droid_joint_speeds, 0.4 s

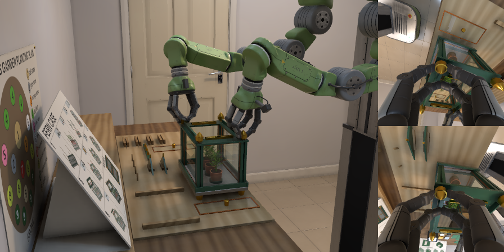R joints -9 43 28 35 148 134 -46, 654 -35 219, -5 29 -96, -99 -17 0, 16, tips 18 -16 145, 18 16 146, -18 5 141, -18 -5 141. L joints 3 -15 84 46 72 -141 -104, 524 152 218, 10 -28 -96, 95 30 1, 16, tips 19 16 146, 18 -16 146, -18 -5 141, -18 5 141. Torso joints 845. Base. Camera 942 1194 550, -23 -93 -27, -97 24 -1

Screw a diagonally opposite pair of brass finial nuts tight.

[-0.01, -0.19, 0.04, 0.30, 0.01, -0.06, 0.72, 0.99, 0.000, 0.000, 0.000, 0.000, 0.000, 0.000, 0.000, 0.000, 0.000, 0.000, 0.000, 0.000, 0.02, 0.13, -0.02, -0.17, 0.22, -0.22, -0.31, 0.99, 0.000, 0.000, 0.000, 0.003, 0.001, -0.002, 0.000, 0.000, 0.000, 0.000, 0.000, 0.000, 0.000, 0.000, 0.000, 0.000]
